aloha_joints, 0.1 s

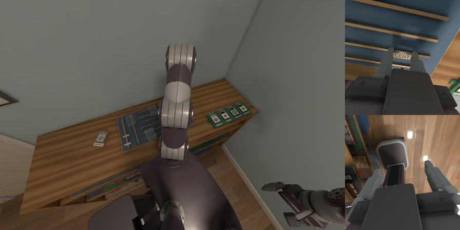R joints -3 -11 24 126 0 41 3, 303 -174 192, 0 0 -100, 0 -100 0, 94. L joints 52 19 28 121 -3 13 33, 233 417 51, -1 1 -100, 99 -13 -1, 40. Torso joints 733. Base. Head 59 56. Camera -22 62 736, 29 47 -83, 85 -52 0
[0.913, 0.327, 0.483, 2.105, -0.057, 0.223, 0.584, 0.42, -0.058, -0.185, 0.416, 2.202, -0.002, 0.707, 0.059, 1.00, 0.733, 0.000, 0.000, 0.000, 1.024, 0.983]

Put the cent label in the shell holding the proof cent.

[0.737, 0.372, 0.457, 2.034, -0.004, 0.274, 0.708, 0.40, -0.056, -0.184, 0.416, 2.202, 0.000, 0.708, 0.056, 1.00, 0.733, 0.000, 0.000, 0.000, 1.023, 0.983]
